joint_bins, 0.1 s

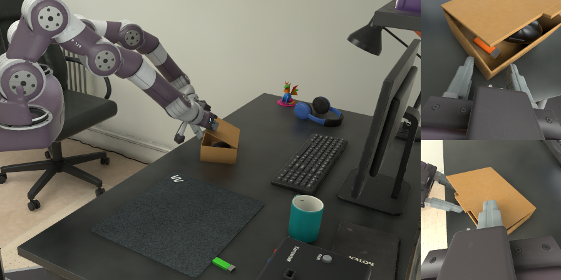R joints -12 28 92 14 112 21 -127, 613 8 120, 68 50 -54, 59 -80 0, 0. L joints 12 84 0 56 -110 -53 49, 632 133 34, 31 -70 -65, -92 -39 -1, 54. Torso joints 686. Camera 167 -1337 718, 28 86 -42, 96 -28 5

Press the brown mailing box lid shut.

127 135 126 131 146 131 110 0 128 129 128 127 128 128 128 146 129
